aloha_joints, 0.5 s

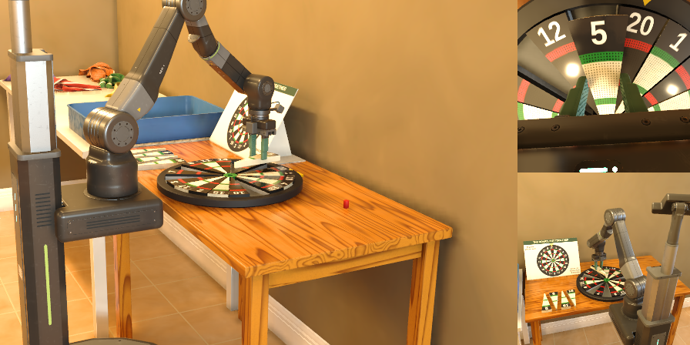R joints -16 44 84 0 52 -2, 578 76 83, -1 0 -100, 30 -95 0, 40. Torso joints 446. Base. Camera -535 -2010 700, 45 85 -28, 88 -47 2
[-0.274, 0.769, 1.467, -0.003, 0.907, -0.029, 0.36, 0.446, 0.000, 0.000, 0.000]

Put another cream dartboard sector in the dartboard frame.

[-0.284, 0.806, 1.449, 0.003, 0.883, -0.029, 0.27, 0.446, 0.000, 0.000, 0.000]
